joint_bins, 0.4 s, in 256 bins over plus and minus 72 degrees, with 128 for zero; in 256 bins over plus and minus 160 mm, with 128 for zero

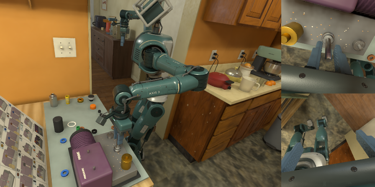R joints -1 123 35 136 -44 86 -125, 252 -243 346, 0 0 -100, 0 -100 0, 110. L joints 84 123 -96 109 90 -79 16, 180 592 126, 1 0 -100, 50 -86 1, 24. Torso joints 464. Base. Camera 157 1067 604, -8 -88 -47, -99 1 13

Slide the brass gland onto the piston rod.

128 128 128 128 128 128 128 255 128 129 131 128 129 126 128 57 128 128 128 128
